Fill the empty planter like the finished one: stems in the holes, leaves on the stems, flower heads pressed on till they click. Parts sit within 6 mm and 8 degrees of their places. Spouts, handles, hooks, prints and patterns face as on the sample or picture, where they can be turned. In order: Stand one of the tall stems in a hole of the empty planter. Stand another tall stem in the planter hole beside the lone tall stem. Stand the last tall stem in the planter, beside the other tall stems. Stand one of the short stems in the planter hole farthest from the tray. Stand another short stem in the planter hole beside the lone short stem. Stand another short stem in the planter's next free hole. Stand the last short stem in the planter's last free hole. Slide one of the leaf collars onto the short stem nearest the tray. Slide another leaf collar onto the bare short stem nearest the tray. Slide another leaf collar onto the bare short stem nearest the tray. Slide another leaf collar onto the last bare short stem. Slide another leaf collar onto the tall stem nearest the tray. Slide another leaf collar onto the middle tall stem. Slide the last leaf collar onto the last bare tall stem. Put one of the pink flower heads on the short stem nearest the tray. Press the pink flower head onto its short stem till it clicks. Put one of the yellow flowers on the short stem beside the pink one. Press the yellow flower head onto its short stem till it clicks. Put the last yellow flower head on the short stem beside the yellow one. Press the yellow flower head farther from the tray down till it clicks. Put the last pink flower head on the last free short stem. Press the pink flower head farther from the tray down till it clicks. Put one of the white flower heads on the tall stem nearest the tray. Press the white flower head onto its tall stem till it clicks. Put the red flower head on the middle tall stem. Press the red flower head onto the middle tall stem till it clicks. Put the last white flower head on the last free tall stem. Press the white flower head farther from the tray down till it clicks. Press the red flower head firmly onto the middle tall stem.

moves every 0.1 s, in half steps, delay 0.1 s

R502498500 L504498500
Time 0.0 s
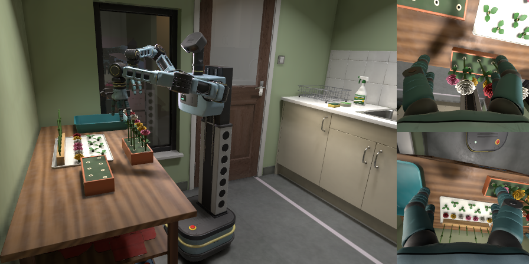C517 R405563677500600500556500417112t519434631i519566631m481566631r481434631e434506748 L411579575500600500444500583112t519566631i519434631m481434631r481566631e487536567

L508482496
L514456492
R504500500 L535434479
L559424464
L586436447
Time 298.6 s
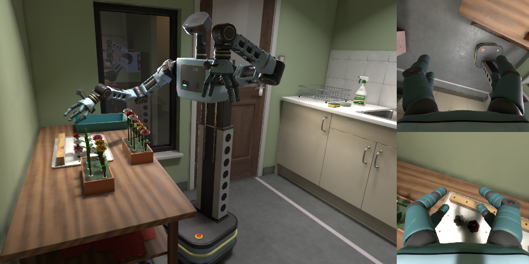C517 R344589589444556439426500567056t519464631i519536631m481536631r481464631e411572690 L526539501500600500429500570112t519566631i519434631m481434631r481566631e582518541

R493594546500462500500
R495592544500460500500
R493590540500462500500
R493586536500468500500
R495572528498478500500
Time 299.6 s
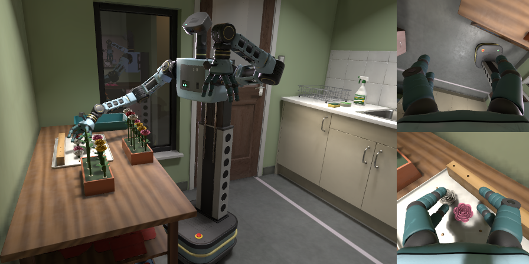C517 R342621601471556422406500535056t519464631i519536631m481536631r481464631e412572696 L525539501500600500429500570112t519566631i519434631m481434631r481566631e582518541

hold
hold
hold
R502498500
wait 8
R500518504
R498536504
R498548504
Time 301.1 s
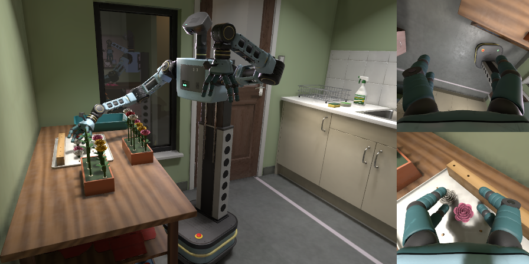C517 R342621601471556422407500535056t519464631i519536631m481536631r481464631e412572696 L525539501500600500429500570112t519566631i519434631m481434631r481566631e582518541

R500548502502500502500
R502532502
hold
R500502502500500500500
hold
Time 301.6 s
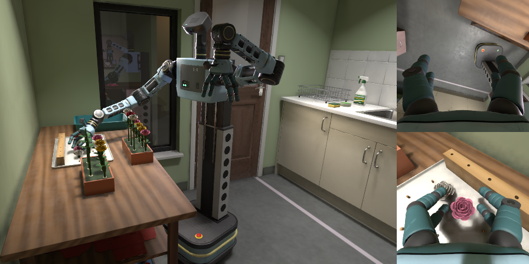C517 R342630601470556423406499535056t519464631i519536631m481536631r481464631e414575691 L525539501500600500429500570112t519566631i519434631m481434631r481566631e582518541

Rt500505500i500495500m500495500r500505500
hold
Rt500505500i500495500m500495500r500505500
Rt500505500i500495500m500495500r500505500
Ri500495499m500495499r500505499
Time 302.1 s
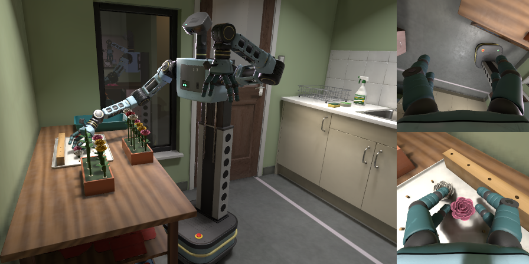C517 R342630601471556423406500535047t519468631i519532631m481532631r481468631e414575691 L525539501500600500429500570112t519566631i519434631m481434631r481566631e582518541

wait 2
Ri500500501m500498500r500502500
Ri500501501m500497500r500503500
hold
Rm500496500r500504500
hold
Rm500496500r500504500
Rm500496500r500505500
Rm500495500e492492502
Re486484506
Rr500505499e480476507
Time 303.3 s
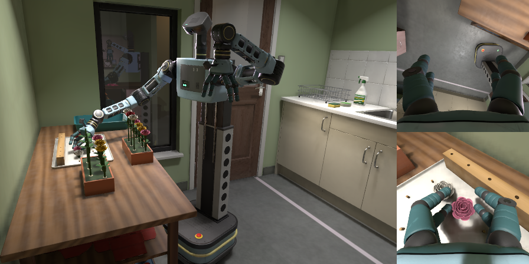C517 R342630601471556423406499535040t519472631i519529631m481530632r481470632e413575691 L525539501500600500429500570112t519566631i519434631m481434631r481566631e582518541

Rm500495499
Rm500495499r500506499e488484502
hold
Rm500495499r500506499
hold
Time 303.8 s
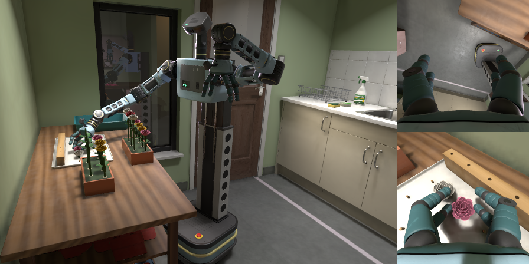C517 R342630601470556423406499535040t519472631i519529631m481529632r481471632e410571693 L525539501500600500429500570112t519566631i519434631m481434631r481566631e582518541

Rm500494499
Rr500506498
R502498502m500494498
R502492502r500506498
R502484502
R502472502r500506499
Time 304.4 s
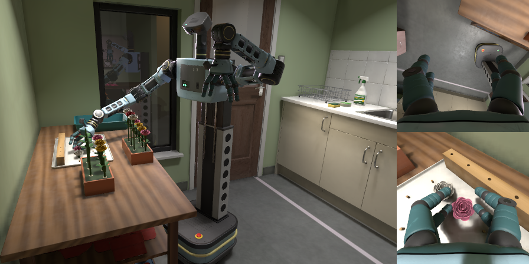C517 R342630601471556423406500535040t519472631i519529631m481528631r481471631e410571693 L525539501500600500429500570112t519566631i519434631m481434631r481566631e582518541

R500456500500502500500
R492434498500510500500
R488414494500522500500
R484408492500532500500
R484412490500540500500r500506499
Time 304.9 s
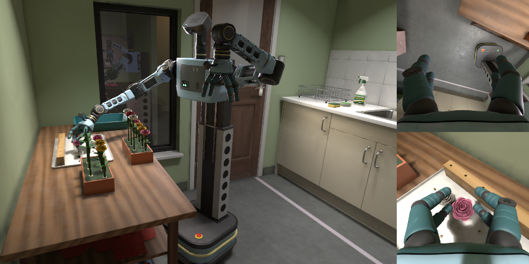C517 R340619601466556425408499540040t519472631i519529631m481528631r481472631e407565698 L525539502500600500429500570112t519566631i519434631m481434631r481566631e582518541

R482420487498544500500m500495500
R480426489498548500500
R480430491498548500500
R480432493498548502500
R482436495498548502500r500506500
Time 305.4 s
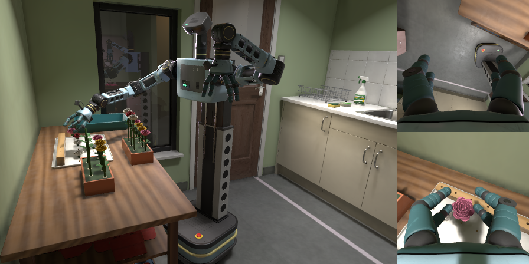C517 R336602598445557439425500567040t519472631i519529631m481528631r481472631e406564698 L525539501500600500429500570112t519566631i519434631m481434631r481566631e582518541

R482438495500548502500
R484438494500548500500e496508440
R484438492500548500500e492500432
R484436492500548500500
R484434494500548502500
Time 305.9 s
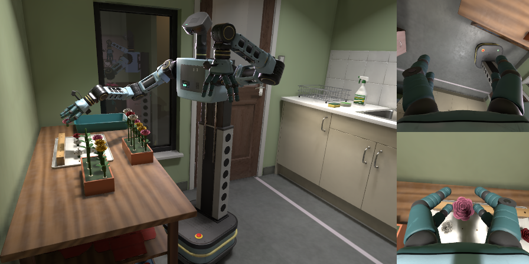C517 R332589597427556461453500588040t519472631i519529631m481528631r481472632e406566687 L525539501500600500429500570112t519566631i519434631m481434631r481566631e582518541

R486430494500548500500
R486428494500546500500m500494499
R484422494500544500500
R482420493500540500500
R484426494500530500500m500494498r500505498
